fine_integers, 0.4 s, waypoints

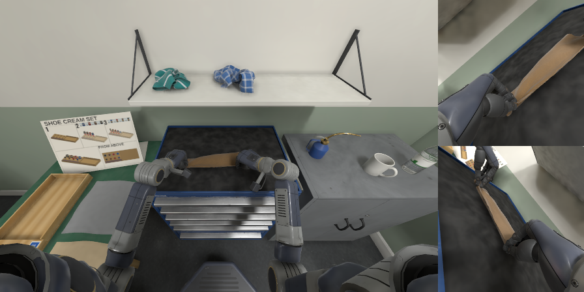R 523 -95 995, 34 16 -93, 65 68 35, 0, tips 14 48 124, 23 49 125, 2 49 126, -13 46 122, -28 49 109. L 526 160 995, 25 -10 -96, -95 17 -26, 0, tips 14 -43 125, 19 -54 127, 4 -51 125, -13 -47 121, -28 -49 110. Base. Head 0 46. Camera 114 0 1550, 70 0 -72, 0 -100 0
52265,-9486,99500,10938,26404,4030,0,1403,4774,12380,2340,4866,12515,161,4900,12646,-1276,4646,12202,-2781,4900,10932,52557,15974,99459,-19106,23033,-3611,0,1374,-4313,12490,1886,-5381,12650,356,-5084,12541,-1269,-4660,12118,-2792,-4908,10961,0,0,0,17,7980

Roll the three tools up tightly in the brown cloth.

52163,-9490,99241,11027,26347,3887,47,1829,7399,11016,1842,3205,11687,470,3830,12059,-1275,4640,12202,-2769,4954,10930,52449,15999,99199,-19185,23000,-3463,0,1899,-7372,11045,1961,-3355,11817,473,-4307,12134,-1266,-4643,12109,-2782,-4988,10960,-11,2,-1,26,7972
